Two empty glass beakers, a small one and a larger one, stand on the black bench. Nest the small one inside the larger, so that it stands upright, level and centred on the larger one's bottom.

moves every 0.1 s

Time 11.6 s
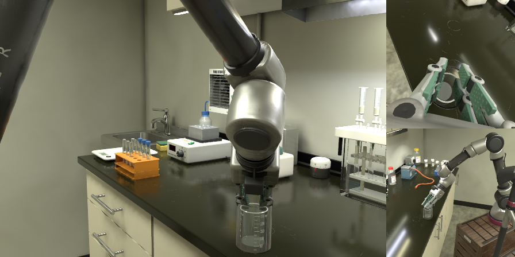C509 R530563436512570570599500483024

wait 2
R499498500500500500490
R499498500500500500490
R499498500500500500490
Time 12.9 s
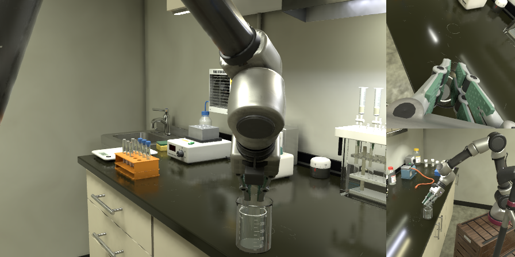C509 R530558436512570570599501483012

R499475497
R498478496
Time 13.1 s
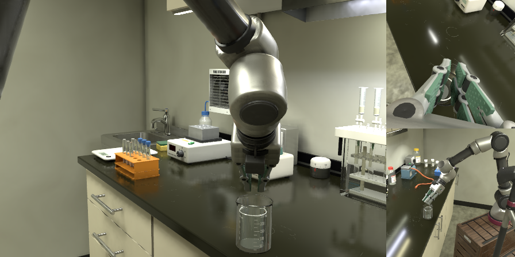C509 R530553436512570570599501483012

R498486497
hold
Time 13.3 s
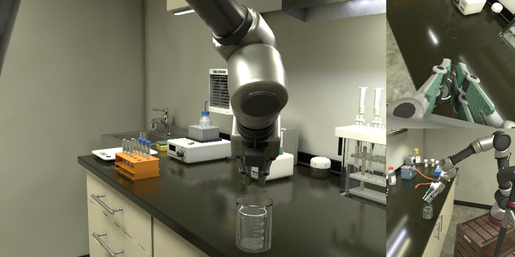C509 R530551435512570570599501483012

hold
R499484496500500499540
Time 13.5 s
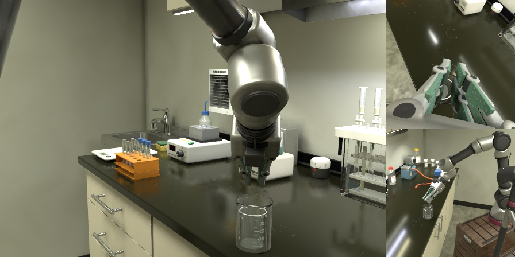C509 R530551435512570570599501483012

R498469492500500499540
R496458487500500500540
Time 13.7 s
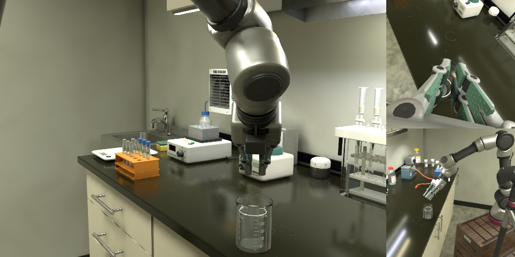C509 R530543433512570570599500483018

R496458484500500500540
R496459481500500500540
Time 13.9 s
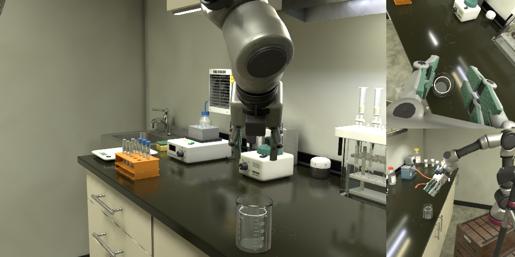C509 R529537430512570570599500483053

R496462481500500500540
R496469484500500500540
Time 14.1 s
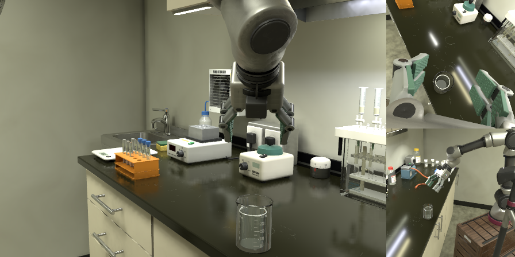C509 R529527425512570570598500483096

R496477487500500500527
R498487493
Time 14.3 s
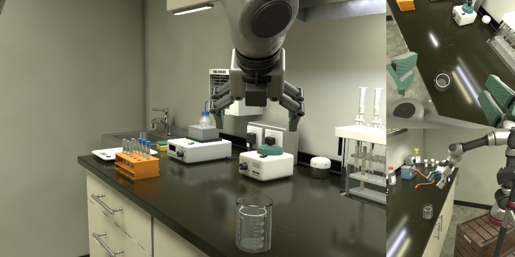C509 R528524423512570570599500483112

hold
R499499500
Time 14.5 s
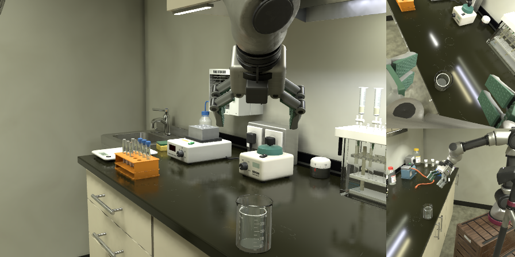C509 R528523423512570570599500483112

hold
hold
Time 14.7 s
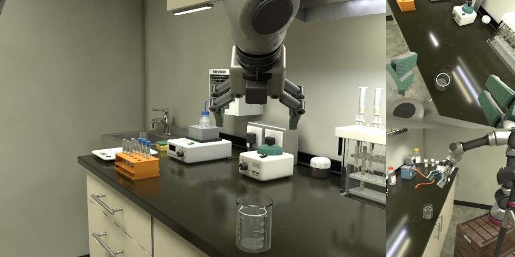C509 R528523423512570570599500483112

hold
hold
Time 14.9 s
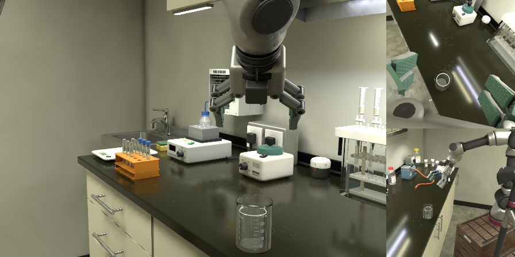C509 R528523423512570570599500483112

hold
R499498500
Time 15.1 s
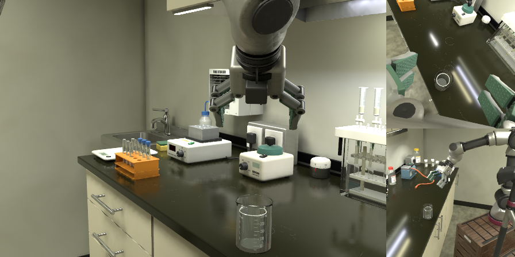C509 R528523423512570570599500483112

hold
hold
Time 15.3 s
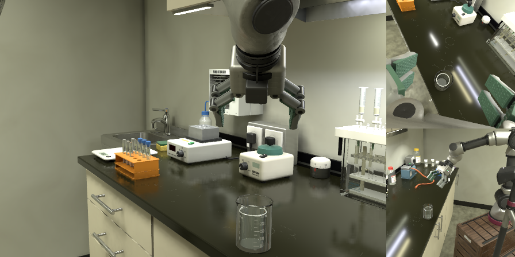C509 R528523423512570570599500483112

done
